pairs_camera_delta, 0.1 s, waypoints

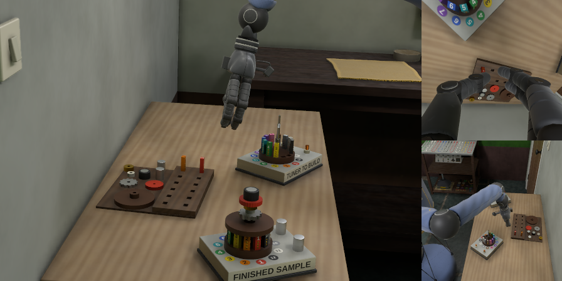R 46 -56 1804, -23 97 11, 14 15 -98, 21, tips 0 -14 176, 15 21 179, -15 39 178. Base. Camera 718, 4 -94 -33

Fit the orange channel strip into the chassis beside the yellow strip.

position x=-115 y=+49 z=+19 rotation rx=+0.9 ry=-40.3 rz=-13.1 thumb thumb_x=+0 thumb_y=+0 thumb_z=+0 index index_x=+0 index_y=-1 index_z=+0 middle middle_x=+0 middle_y=+0 middle_z=+0 | base forward=+0 left=+1 turn_left=+0.0
